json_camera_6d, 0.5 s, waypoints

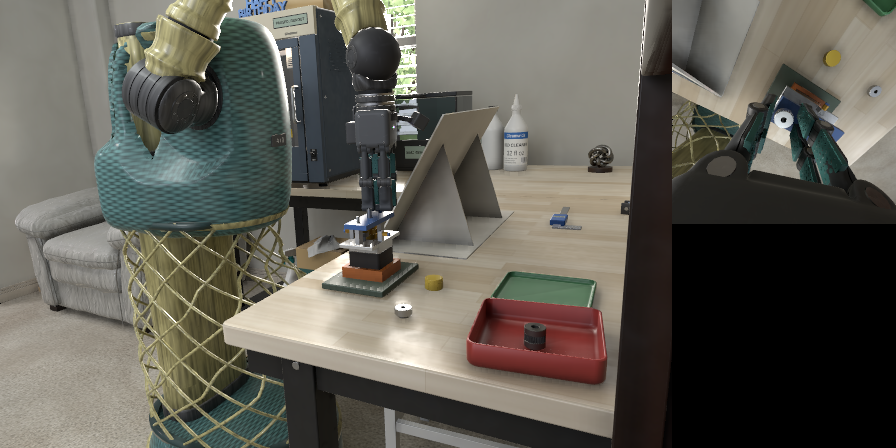R 74 -45 863, 6 97 23, -28 24 -93, 30. Camera 1054, -6 -97 -23
{"arm": {"position": [0.074, -0.045, 0.863], "rotation": [0.959, 0.006, -0.282, -0.276, 0.239, -0.931], "gripper": 0.030}}

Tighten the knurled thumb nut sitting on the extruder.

{"arm": {"position": [0.074, -0.056, 0.860], "rotation": [0.834, -0.177, 0.522, 0.548, 0.162, -0.821], "gripper": 0.030}}
